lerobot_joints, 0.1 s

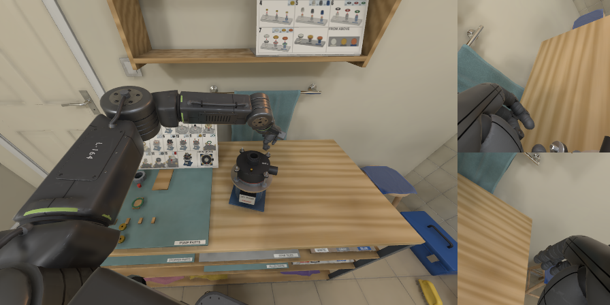R joints 26 107 -4 119 98 -69 29, 419 -385 382, 0 0 -100, 100 0 0, 81, tips 13 -10 103, 18 89 104, 3 90 105, -11 90 102, -24 88 86. L joints 103 25 -102 91 74 -56 48, 593 13 249, 0 0 -100, -90 43 0, 10, tips 14 -23 90, 14 -56 91, 6 -37 62, -8 -33 55, -18 -33 50. Torso joints 715. Base. Head 18 42. Camera 133 24 612, 71 23 -67, 31 -95 0
{"right_j1.pos": 26.2, "right_j2.pos": 107.3, "right_j3.pos": -3.6, "right_j4.pos": 119.4, "right_j5.pos": 98.3, "right_j6.pos": -69.0, "right_j7.pos": 28.9, "right_grip.pos": 100, "right_thumb_x.pos": 12.5, "right_thumb_y.pos": -10.4, "right_thumb_z.pos": 103.3, "right_index_x.pos": 17.8, "right_index_y.pos": 89.0, "right_index_z.pos": 104.3, "right_middle_x.pos": 3.3, "right_middle_y.pos": 89.6, "right_middle_z.pos": 105.3, "right_ring_x.pos": -10.6, "right_ring_y.pos": 89.9, "right_ring_z.pos": 102.2, "right_little_x.pos": -23.7, "right_little_y.pos": 87.8, "right_little_z.pos": 85.8, "left_j1.pos": 102.5, "left_j2.pos": 25.2, "left_j3.pos": -101.5, "left_j4.pos": 90.9, "left_j5.pos": 74.0, "left_j6.pos": -56.4, "left_j7.pos": 48.5, "left_grip.pos": 13, "left_thumb_x.pos": 13.9, "left_thumb_y.pos": -23.2, "left_thumb_z.pos": 90.4, "left_index_x.pos": 14.4, "left_index_y.pos": -55.9, "left_index_z.pos": 91.5, "left_middle_x.pos": 5.6, "left_middle_y.pos": -36.7, "left_middle_z.pos": 61.9, "left_ring_x.pos": -8.5, "left_ring_y.pos": -33.4, "left_ring_z.pos": 55.1, "left_little_x.pos": -18.2, "left_little_y.pos": -32.9, "left_little_z.pos": 50.1, "t1.pos": 715.1, "forward.pos": 0.0, "left.pos": 0.0, "turn_left.pos": 0.0, "pan.pos": 17.9, "tilt.pos": 41.9}

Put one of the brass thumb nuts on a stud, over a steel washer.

{"right_j1.pos": 26.2, "right_j2.pos": 107.3, "right_j3.pos": -3.6, "right_j4.pos": 119.4, "right_j5.pos": 98.3, "right_j6.pos": -69.0, "right_j7.pos": 28.9, "right_grip.pos": 100, "right_thumb_x.pos": 12.5, "right_thumb_y.pos": -10.3, "right_thumb_z.pos": 103.3, "right_index_x.pos": 17.8, "right_index_y.pos": 89.0, "right_index_z.pos": 104.3, "right_middle_x.pos": 3.3, "right_middle_y.pos": 89.6, "right_middle_z.pos": 105.3, "right_ring_x.pos": -10.6, "right_ring_y.pos": 89.9, "right_ring_z.pos": 102.2, "right_little_x.pos": -23.7, "right_little_y.pos": 87.8, "right_little_z.pos": 85.8, "left_j1.pos": 104.0, "left_j2.pos": 25.3, "left_j3.pos": -100.2, "left_j4.pos": 90.6, "left_j5.pos": 76.0, "left_j6.pos": -58.0, "left_j7.pos": 47.1, "left_grip.pos": 13, "left_thumb_x.pos": 13.9, "left_thumb_y.pos": -22.6, "left_thumb_z.pos": 90.5, "left_index_x.pos": 14.0, "left_index_y.pos": -55.8, "left_index_z.pos": 91.4, "left_middle_x.pos": 5.6, "left_middle_y.pos": -36.8, "left_middle_z.pos": 61.6, "left_ring_x.pos": -8.5, "left_ring_y.pos": -33.4, "left_ring_z.pos": 55.2, "left_little_x.pos": -18.0, "left_little_y.pos": -33.0, "left_little_z.pos": 49.5, "t1.pos": 715.1, "forward.pos": 0.0, "left.pos": 0.0, "turn_left.pos": 0.0, "pan.pos": 17.9, "tilt.pos": 41.9}
